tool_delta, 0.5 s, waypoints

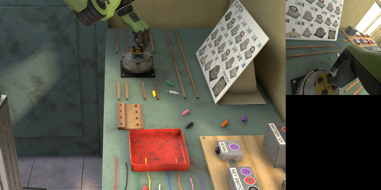R 15 695 1503, 9 100 2, 71 -5 -70, 6, tips 15 31 125, 15 62 126, 6 43 74, -10 41 66. Base. Camera 814, 2 53 85, 100 -3 0

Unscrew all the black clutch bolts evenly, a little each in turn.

R497501512494519556499t500500500i500500500m500500500r500500500 B500500500
